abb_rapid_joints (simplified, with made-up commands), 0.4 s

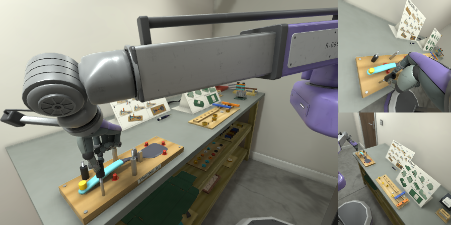R joints -49 84 234 -34 -97 111, 582 449 122, 1 1 -100, 47 -88 -1, 0, tips 15 33 122, 16 63 122, 7 33 76, -8 29 69, -17 31 61. Torso joints 704. Base. Camera 282 664 358, 43 -84 -32, -89 -46 -1
MoveAbsJ [-49.1,83.6,234.0,-34.3,-96.7,111.3], v10, fine, tool0;
g_MoveTo 0.0;
Set_thumb [15.2,33.1,121.9];
Set_index [15.8,62.9,122.3];
Set_middle [6.9,32.9,75.6];
Set_ring [-8.2,29.0,69.1];
Set_little [-17.0,30.8,61.0];
Set_torso [703.7];
Set_base [0.0,0.0,0.0];

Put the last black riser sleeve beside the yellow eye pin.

MoveAbsJ [-49.1,83.1,234.2,-34.2,-96.0,111.8], v20, fine, tool0;
g_MoveTo 0.2;
Set_thumb [15.7,39.3,119.9];
Set_index [16.3,58.2,121.6];
Set_middle [6.9,32.8,76.2];
Set_ring [-8.4,28.9,67.5];
Set_little [-16.7,31.4,62.4];
Set_base [0.1,0.1,0.0];
